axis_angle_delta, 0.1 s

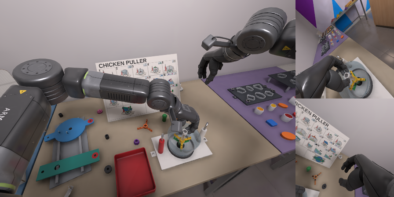R 521 -181 286, 5 1 -100, 98 18 5, 24, tips 15 27 125, 24 67 125, 6 66 126, -10 40 66, -21 39 59. L 385 -116 127, 1 -4 -100, -27 96 -4, 14, tips 15 -31 124, 23 -62 125, 6 -60 125, -10 -42 56, -22 -42 51. Base. Camera 86 5 549, 75 6 -66, 8 -100 0

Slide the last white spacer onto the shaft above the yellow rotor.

right position: 0.0 0.0 0.0; rotation: -0.76 0.65 0.04 0.1; gripper: 2.4; thumb: 0.0 0.0 0.0; index: 0.0 0.0 0.0; middle: 0.0 0.0 0.0; little: 0.0 0.0 0.0
left gripper: 0.0; thumb: 0.1 -0.9 -0.3; index: -0.1 0.5 -0.1; middle: 0.0 0.4 -0.2; ring: 0.0 0.0 0.0; little: 0.1 0.1 0.1
base: 0.0 0.0 0.0
